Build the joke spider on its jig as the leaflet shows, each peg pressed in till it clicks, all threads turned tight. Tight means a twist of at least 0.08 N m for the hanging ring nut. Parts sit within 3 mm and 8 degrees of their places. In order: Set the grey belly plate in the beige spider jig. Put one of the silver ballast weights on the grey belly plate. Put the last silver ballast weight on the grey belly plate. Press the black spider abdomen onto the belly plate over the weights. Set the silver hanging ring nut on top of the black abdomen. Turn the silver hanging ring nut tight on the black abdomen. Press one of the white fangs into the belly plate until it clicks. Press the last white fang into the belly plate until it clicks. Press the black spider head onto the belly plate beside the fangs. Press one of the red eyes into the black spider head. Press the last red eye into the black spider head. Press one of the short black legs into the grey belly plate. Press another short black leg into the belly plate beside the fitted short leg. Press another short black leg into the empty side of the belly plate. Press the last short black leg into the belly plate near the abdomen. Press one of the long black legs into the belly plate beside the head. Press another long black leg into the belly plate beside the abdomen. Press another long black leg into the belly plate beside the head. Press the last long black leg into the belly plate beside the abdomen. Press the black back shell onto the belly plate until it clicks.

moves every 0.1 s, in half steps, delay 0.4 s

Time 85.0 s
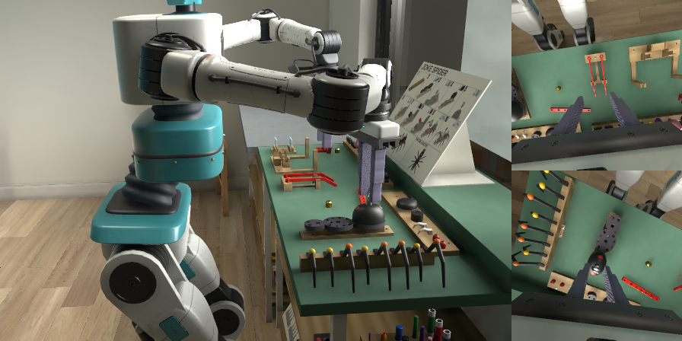C518 R559602514500600500458500591034e529535445 L543591590500600500493500600064e505516654

hold
hold
hold
hold
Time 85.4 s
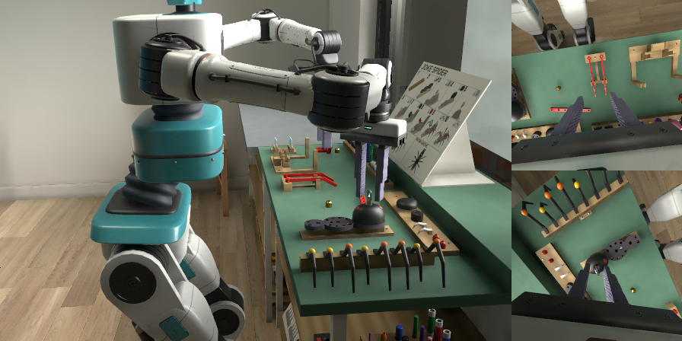C518 R558602514500600500418500557021e529534445 L543591590500600500493500600064e505516654

hold
R500500500498524499508
R500500500497552500500
R500500500499576502500
R501500498500594500500
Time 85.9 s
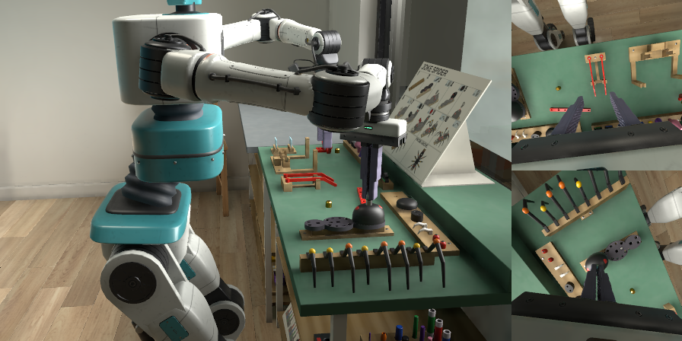C518 R558602514500600500417500556004e529534445 L543591590500600500493500600064e505516654

R500500500500604500500
R500500500500606500500
R500500500500604500500
R500500500500604500500
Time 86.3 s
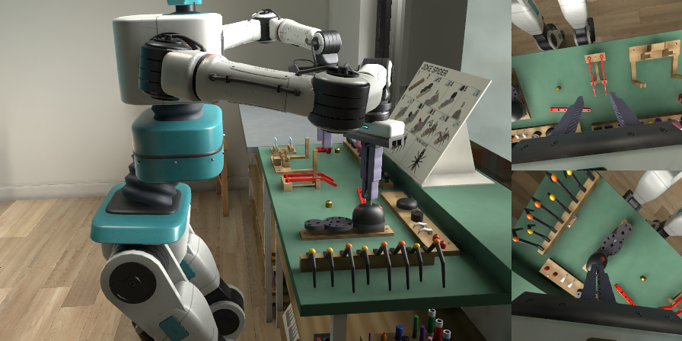C518 R559602514500600499449500586005e529535445 L543591590500600500493500600064e505516654

R500500500500606500500
R500500500500606500500
R499500502500606500500
R499500502500602500500
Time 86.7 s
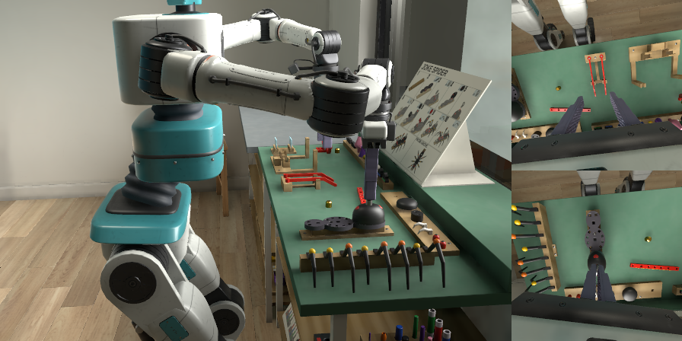C518 R559602514500600500526501597005e529536445 L543591590500600500493500600064e505516654

R499500502503592500500
R500500500503578500500
R502500501500558500500
R502500501500538500500e502496501
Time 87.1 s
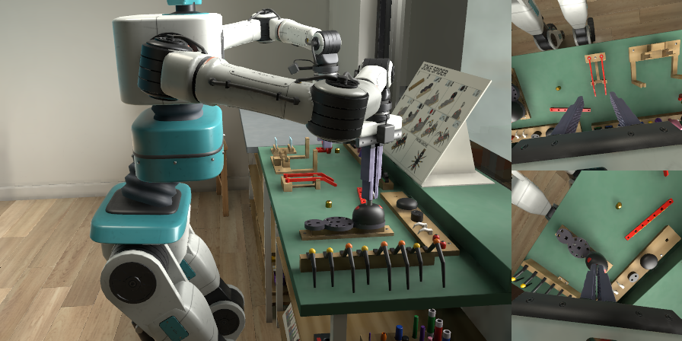C518 R558602514499600499587501549005e529538446 L543591590500600500493500600064e505516654

R502500501500520500508
hold
R502500501501504498508
hold
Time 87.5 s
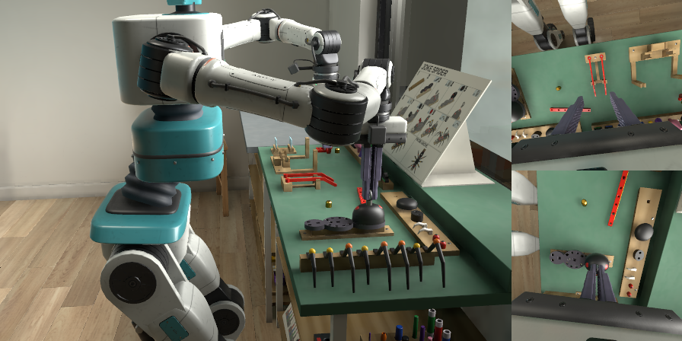C518 R558602514499600500600501498006e528539445 L543591590500600500493500600064e505516654

hold
hold
R502500501500500500527
hold
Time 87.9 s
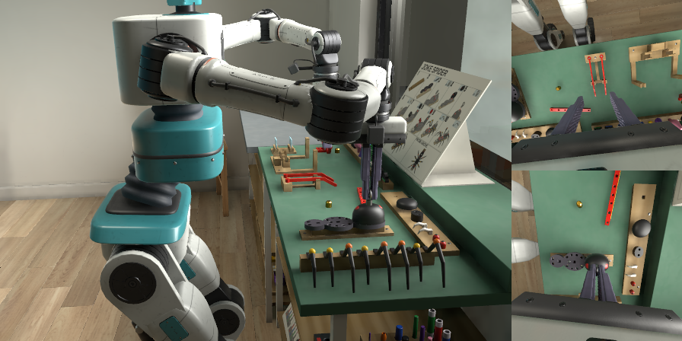C518 R558602514500600500600500495006e528539445 L543591590500600500493500600064e505516654

hold
R498500499
R498494499
R500482500
R500464500
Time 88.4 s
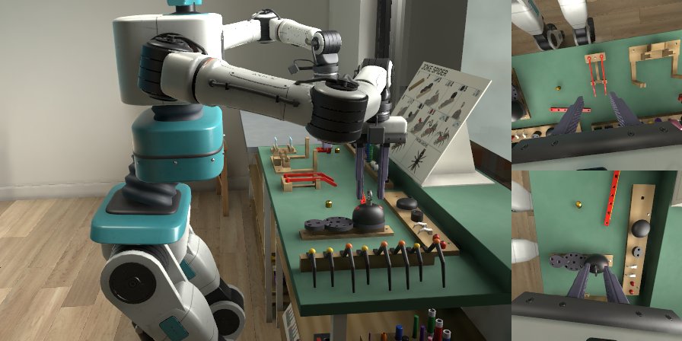C518 R559602514500600500600500495033e529539445 L543591590500600500493500600064e505516654

R500448500
R503452500500496500500
R510474500499484502500
R528492498499460502489
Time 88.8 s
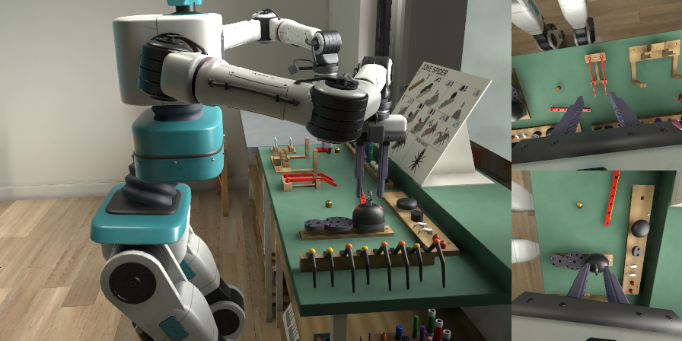C518 R559600514500600500600500495033e529538445 L543591590500600500493500600064e505516654

R550498496497428500500
R565500495497404498500
R571500497497392498500
R574508497496388495500
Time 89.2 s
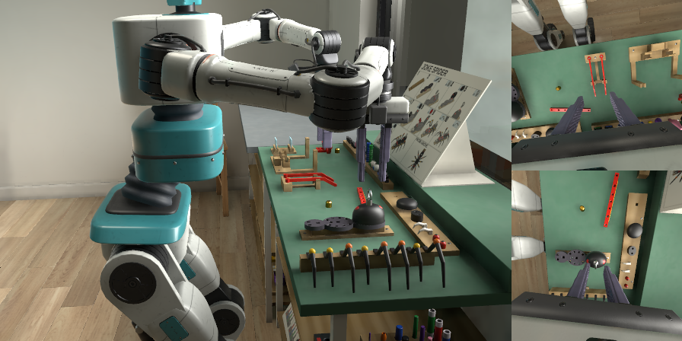C518 R560591514500600500600500500033e530534446 L543591590500600500493500600064e505516654

R577520496497388493500
R571540497498392496500
R564556497498404496500
R548564498499428494500
